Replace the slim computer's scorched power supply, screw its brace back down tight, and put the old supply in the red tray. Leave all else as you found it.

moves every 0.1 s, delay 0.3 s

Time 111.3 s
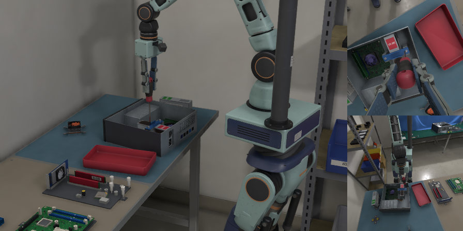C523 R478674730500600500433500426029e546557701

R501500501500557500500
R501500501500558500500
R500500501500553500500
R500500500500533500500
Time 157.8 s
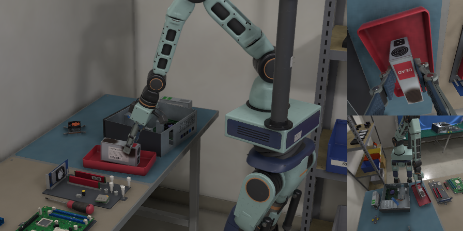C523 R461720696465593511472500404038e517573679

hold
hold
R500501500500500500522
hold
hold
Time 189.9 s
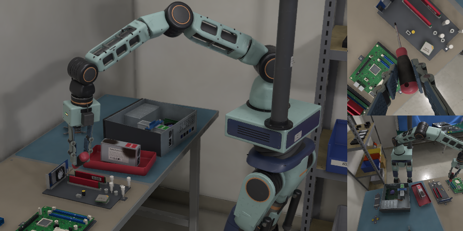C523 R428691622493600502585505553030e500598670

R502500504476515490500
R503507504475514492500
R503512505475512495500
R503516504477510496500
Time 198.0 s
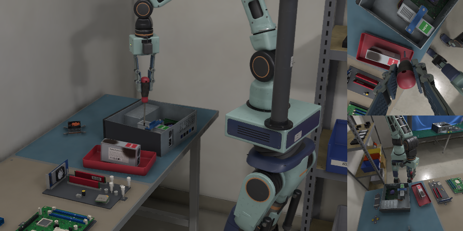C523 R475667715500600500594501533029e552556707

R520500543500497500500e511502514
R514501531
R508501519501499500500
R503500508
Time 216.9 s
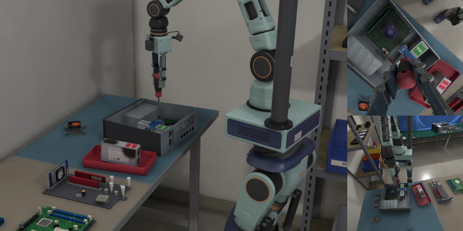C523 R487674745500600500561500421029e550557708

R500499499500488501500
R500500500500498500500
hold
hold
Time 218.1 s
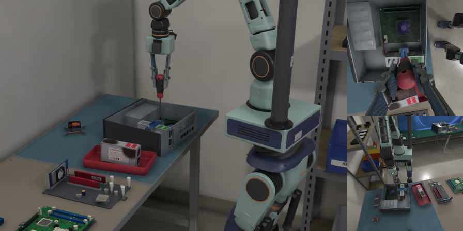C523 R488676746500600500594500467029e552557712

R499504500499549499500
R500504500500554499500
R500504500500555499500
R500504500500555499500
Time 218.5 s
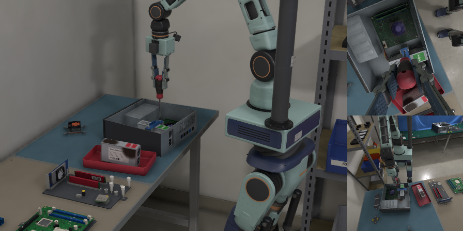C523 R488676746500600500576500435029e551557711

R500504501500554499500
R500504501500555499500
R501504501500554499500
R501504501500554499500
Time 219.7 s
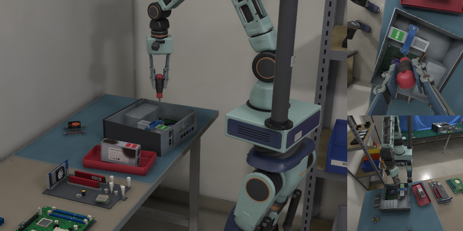C523 R487676747499600500400499499029e544557701

R502504500500554499500
R502504500500555499500
R502504500500555499500
R501504499500554499500
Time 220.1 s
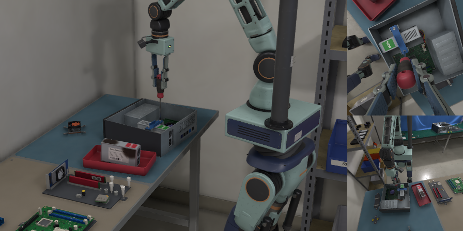C523 R487676747499600500430499572029e541558698

R501504499500555499500
R501503499500550499500
R501499500500527499500
R501495500500497499500
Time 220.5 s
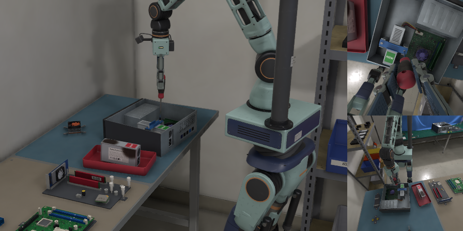C523 R488676747499600500503500600029e539558694

R500494500500471499500
R499497500500452500500
R499500500500443500500
R499500500500443500500
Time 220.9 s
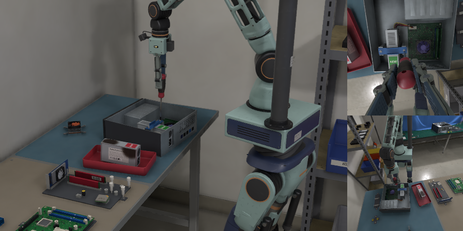C523 R488675747500600500527500596029e537559691

R498499499500443500500
R498499499500442500500
R499499499500443500500
R499499499499443500500
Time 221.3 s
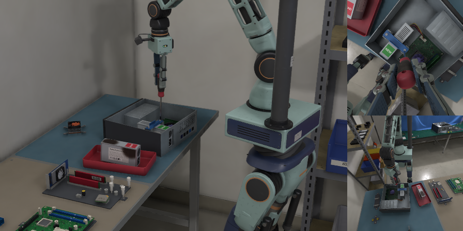C523 R487675747500600500447500585029e540558695

R499499498499443500500
R499500499500442500500
R499500498500443500500
R499499498500444500500
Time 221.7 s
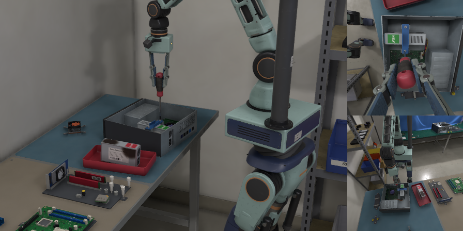C523 R487674746500600500401500516029e543557699

R500499499500443500500
R500499499500442500500
R500500498500443500500
R500500498500442500500
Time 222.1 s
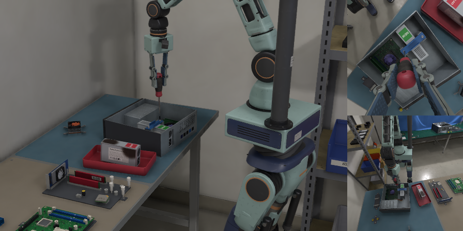C523 R486674745500600500423500436029e546557702

R501500499500442500500
R501499500500443500500
R501499499500443500500
R500500499500443500500
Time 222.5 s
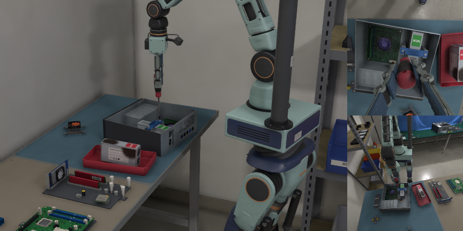C523 R487674745500600500498500400029e548557705

R500500499500443500500
R500500500500447500500
R500499500500467501500
hold
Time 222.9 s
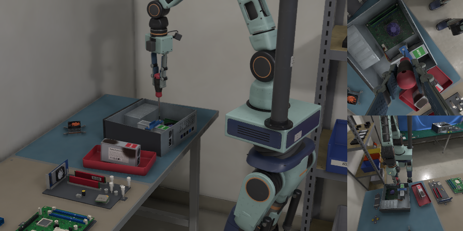C523 R487674745500600500575500434029e551557708

R500500499500498500500
R500500500
hold
R503501503500502500500
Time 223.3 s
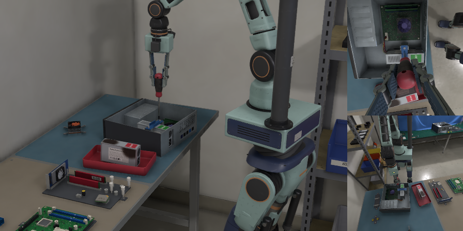C523 R487674745500600500595500469029e552557710

R504504505500503500500
R503505504500503500500
R501505502
R500505500500501500500
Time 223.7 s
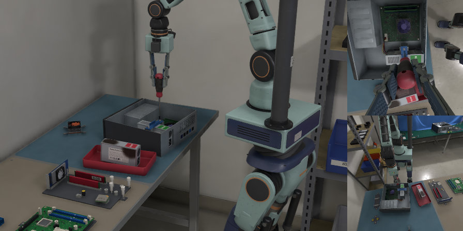C523 R488674745500600500594500467029e552557710

R500505500500505500500
R500504500500521499500
R500504500500538499500
R500504500500549499500
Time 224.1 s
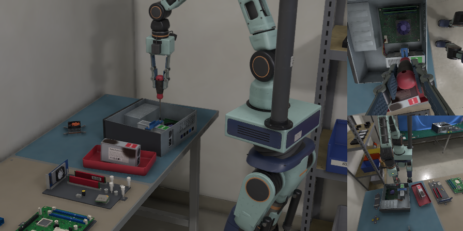C523 R488676746500600500593500464029e552557711

R500504500500553499500
R500504500500555499500
R500504500500555499500
R500504500500555499500
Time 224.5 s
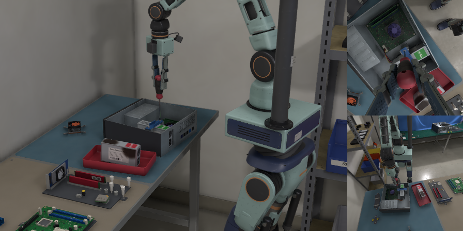C523 R487676746500600500560500420029e550557709

R500504500500555499500
R501504501500554499500
R501504501500554499500
R501504501500555499500
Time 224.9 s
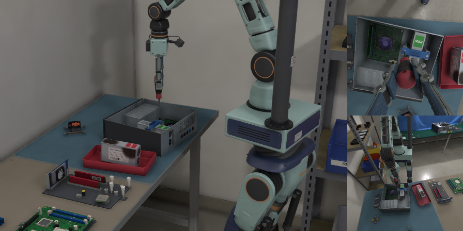C523 R487676746500600500483500402029e547557706

R501504501500555499500
R502504501500554499500
R502504501500555499500
R502504500500555499500
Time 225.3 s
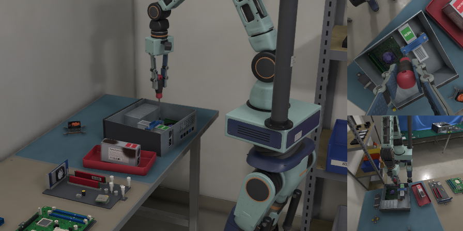C523 R487676747500600500417500444029e545557703

R501504500500555499500
R502504500500554499500
R502504500500555499500
R502504500500554499500
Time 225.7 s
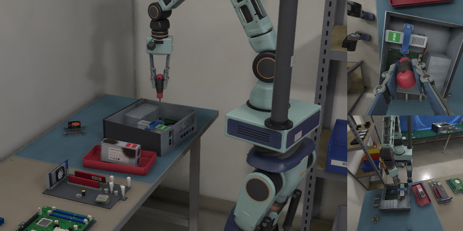C523 R487676747499600500402499521029e543557700

R502504500500554499500
R502504500500555499500
R502504500500555499500
R502504499500556499500e487506486
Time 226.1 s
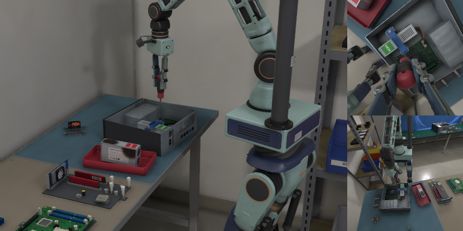C523 R487676747499600500447499585029e540558696

R501504499500552499500
R501503499500532499500
R501501500500511499500
R501499501500500499500
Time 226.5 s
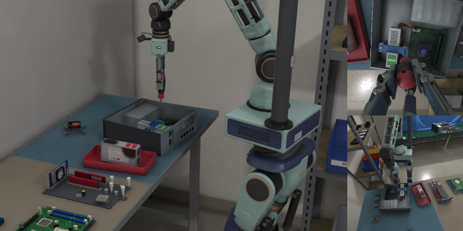C523 R488676747499600500523500597029e537559691

R501498500500497499500
R501496500500495499500
R500496500500491499500
R498497500500474499500
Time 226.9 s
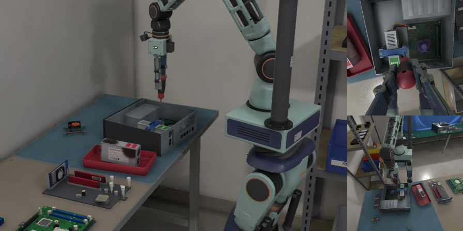C523 R488676747499600500538500593029e536560689

R498499500500454500500
R499499500500444500500
R499499500500443500500
R498500499500442500500
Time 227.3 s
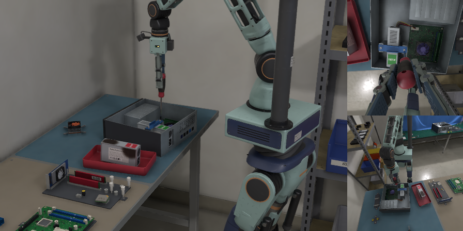C523 R488675747501600500510500600029e537559690

R498500499499443500500
R499499499499442500500
R499499499500443500500
R499500498500442500500
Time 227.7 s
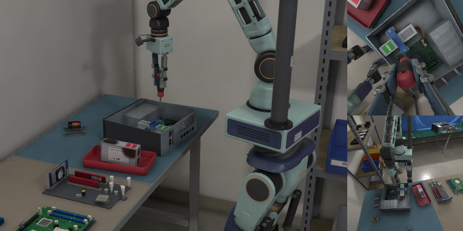C523 R487675747500600501431500573029e540558695

R499500498500443500500
R499499499500443500500
R500499498500443500500
R500499498500443500500
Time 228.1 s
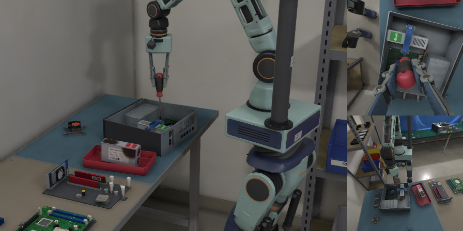C523 R487675746500600500400500495029e543557698

R500500499500443500500
R500500499500442500500
R500500498500442500500
R500499498500442500500
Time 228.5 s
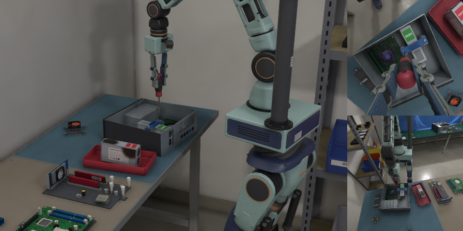C523 R487674745500600500437500422029e546557702

R500499499500444500500
R500500500500444500500
R501500499500443500500
R501499499500442500500
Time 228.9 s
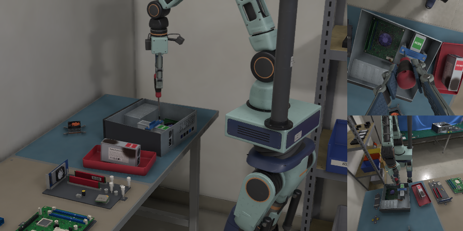C523 R487674745500600500519500402029e548556705

R501499499500446500500
R500500500500467500500
R500500500500488500500
R500500500
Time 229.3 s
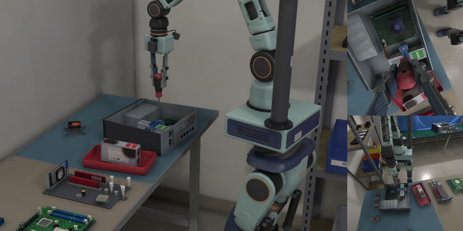C523 R487674744500600500586500449029e551557708

hold
hold
R502501503500501500500
R503503506501503500500
R502504505500503500500
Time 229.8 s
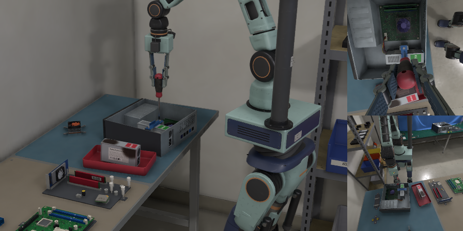C523 R487674744500600500594500467029e551557709

R501505502500502500500
R500505501
R500505500500504500500
R500504500500521500500
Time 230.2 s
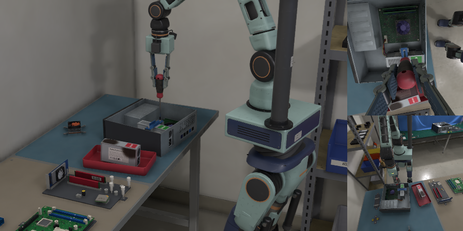C523 R488676746500600500593500464029e551557710

R499504499500539500500
R499504500500550499500
R499500500500494500500
hold
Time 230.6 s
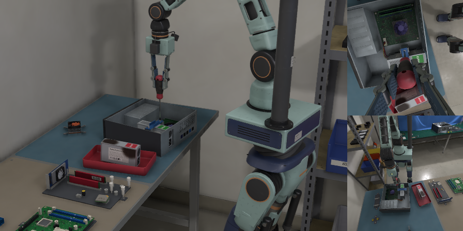C523 R488676746500600500585500447029e550557710

hold
R500500500
hold
hold
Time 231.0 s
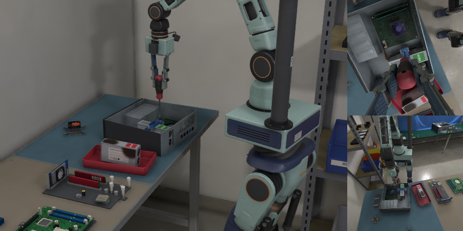C523 R488676746500600500582500443029e550557710

R500500500500496500500
R500499500500493500500
R500496500500492500500
R500493500500493501500
R500491500
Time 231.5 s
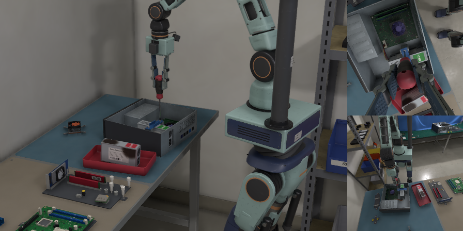C523 R488676746500600500583500444029e550557710

R500490500
R500490500500498500500
hold
hold
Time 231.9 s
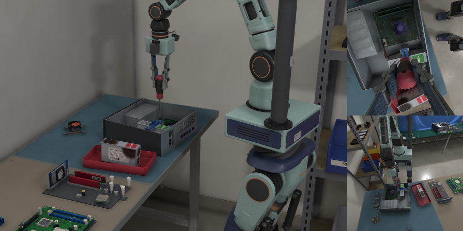C523 R488676746500600500587500450029e551557710

R501493499
hold
R501495499500498500500
R501497499500497500500
R501498499500495500500
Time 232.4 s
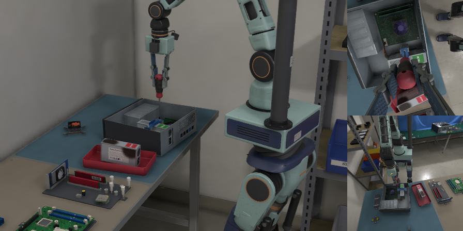C523 R487675746500600500587500451029e551557709

R500498500500495500500
R500497500
hold
R501498499501498501500
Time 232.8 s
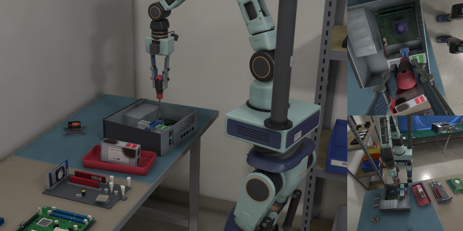C523 R487676746500600500589500454029e551557710

hold
R500498500
hold
R500499500500501500500
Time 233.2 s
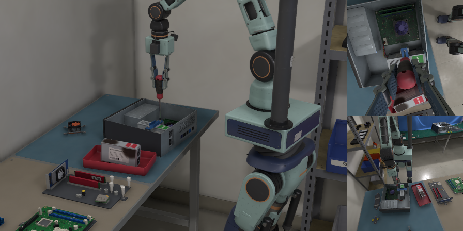C523 R488676746500600500590500456029e551557710

R500501500500502501500
R500504500500504501500
R500505500500505500500
R500505500500507500500
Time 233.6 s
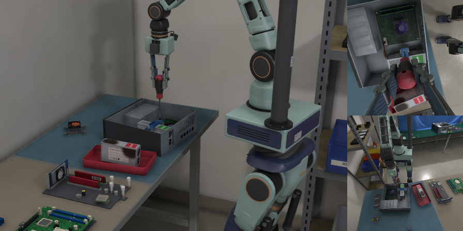C523 R487676746500600500589500455029e550557710

R500504500500510501500
R500504500500512501500
R500504499500512500500
R500504499501512500500
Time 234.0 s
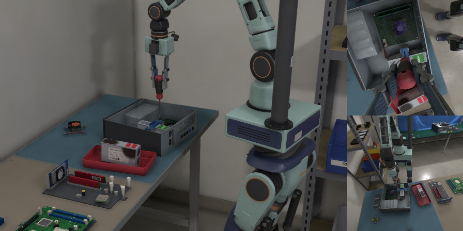C523 R487676746500600500585500447029e550558710

R500504500500514501500
R500504500500512501500
R500504500500509501500
R500504500500507500500
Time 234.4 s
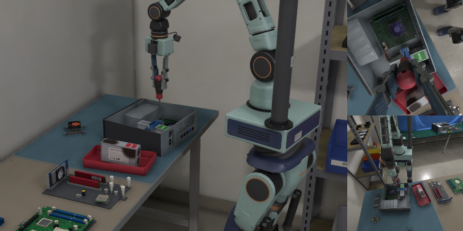C523 R487676746500600500576500435029e550557709

R500504500500507500500
R500504500500507501500
R501504500500507501500
R500504500500507501500
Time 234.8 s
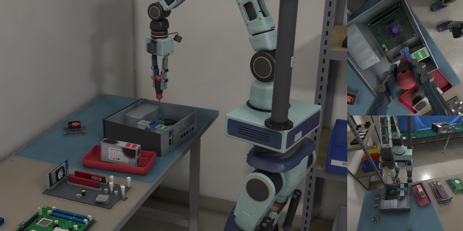C523 R487676746500600500570500428029e549557709

R500504500500507500500
R500504500500507500500
R501504500500507501500
R501504500500507501500
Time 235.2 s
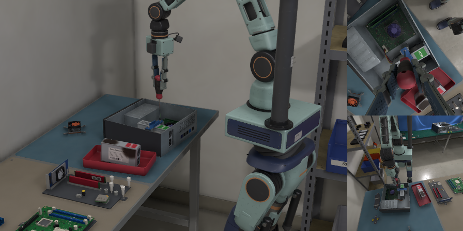C523 R487676746500600500565500424029e549557709

R501504500500508500500
R500504500500508500500
R500504500500507500500
R501504500500507500500
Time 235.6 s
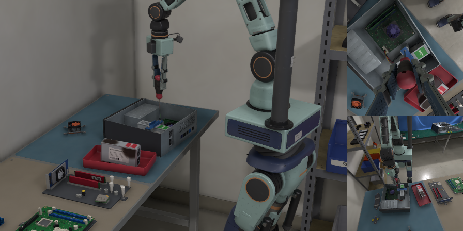C523 R487676746500600500561500421029e549557708

R501504500500507500500
R501504500500507500500
R501504500500507500500
R501504500500507500500
